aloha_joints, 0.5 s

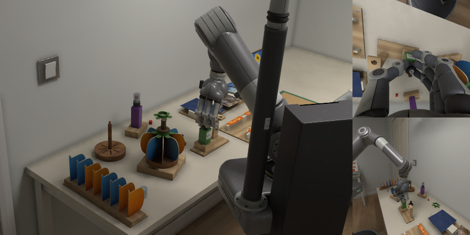R joints -51 40 -61 110 25 75 172, 538 66 128, -9 10 -99, -71 69 14, 11, tips 0 -18 175, 30 10 175, 0 16 177, -30 17 178. Torso joints 778. Base. Camera -1093 693 1050, 85 -26 -46, -26 -96 5
[-0.896, 0.705, -1.065, 1.920, 0.433, 1.311, 2.999, 0.07, 0.000, -0.018, 0.175, 0.030, 0.010, 0.175, 0.000, 0.016, 0.177, -0.030, 0.017, 0.178, 0.778, 0.000, 0.000, 0.000]

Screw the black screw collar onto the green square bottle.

[-0.893, 0.705, -1.061, 1.917, 0.429, 1.313, 2.991, 0.24, 0.000, -0.032, 0.176, 0.030, 0.026, 0.177, 0.000, 0.030, 0.178, -0.030, 0.030, 0.178, 0.778, 0.000, 0.000, 0.000]
